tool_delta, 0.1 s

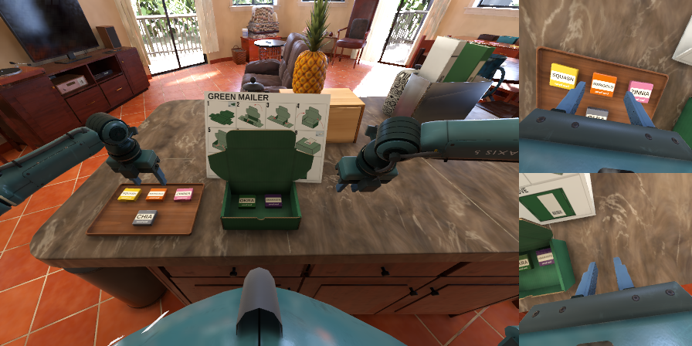R 234 380 351, 0 94 34, 100 0 1, 30. L -340 431 423, 0 98 18, 100 0 -1, 70. Base. Head 0 43. Camera 509, 0 68 73, 100 0 0

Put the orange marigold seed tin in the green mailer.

R500500500 L488498532500500498500 B500500500 E501500
